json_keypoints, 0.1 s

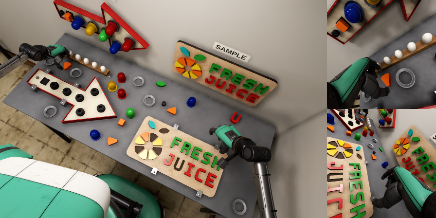R 478 -291 143, 0 0 -100, 64 77 0, 44, tips 15 6 125, 15 87 126, 7 43 74, -10 40 66, -21 39 60. L 556 526 44, 0 -1 -100, -99 -14 0, 34, tips 15 -13 124, 15 -81 125, 6 -43 74, -10 -40 66, -22 -39 60. Base. Camera 158 -150 960, 39 12 -91, 43 -90 7
{"right": {"points": [477.5, -290.8, 263.2, 457.4, -315.1, 143.1, 498.3, -266.3, 143.3], "thumb": [14.7, 6.4, 124.5], "index": [15.0, 86.9, 125.5], "middle": [6.6, 43.2, 73.9], "ring": [-9.9, 40.4, 66.2], "little": [-21.5, 38.8, 59.7]}, "left": {"points": [555.3, 527.2, 164.0, 528.9, 522.7, 44.0, 582.5, 530.0, 44.1], "thumb": [14.7, -13.1, 124.4], "index": [15.0, -80.8, 125.4], "middle": [6.2, -43.5, 74.1], "ring": [-9.9, -40.0, 66.0], "little": [-21.7, -39.0, 59.9]}, "base": [0.0, 0.0, 0.000]}

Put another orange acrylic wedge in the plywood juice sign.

{"right": {"points": [477.3, -290.9, 262.9, 457.1, -315.1, 142.8, 498.1, -266.2, 143.0], "thumb": [14.7, 6.5, 124.5], "index": [15.0, 87.0, 125.5], "middle": [6.6, 44.0, 73.3], "ring": [-9.9, 40.7, 66.1], "little": [-21.6, 38.8, 59.3]}, "left": {"points": [556.7, 527.5, 162.6, 529.7, 523.9, 42.6, 583.6, 531.7, 42.6], "thumb": [14.6, -13.2, 124.4], "index": [15.0, -80.9, 125.4], "middle": [6.2, -43.4, 74.0], "ring": [-10.0, -39.9, 66.1], "little": [-21.4, -39.1, 59.4]}, "base": [-0.1, 0.1, 0.000]}
